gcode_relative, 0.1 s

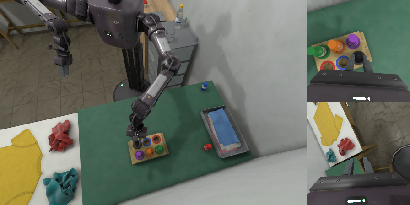R 433 -244 207, 49 -9 -87, -87 -11 -48, 28. L 695 318 84, 40 6 -91, 14 -99 0, 24. Base. Camera 875 441 996, -45 -10 -89, -27 96 3

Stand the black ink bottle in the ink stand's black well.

T2 G91 G1 X-0.7 Y-0.6 Z-0.2 A0.0 B0.0 C0.0 S21.1
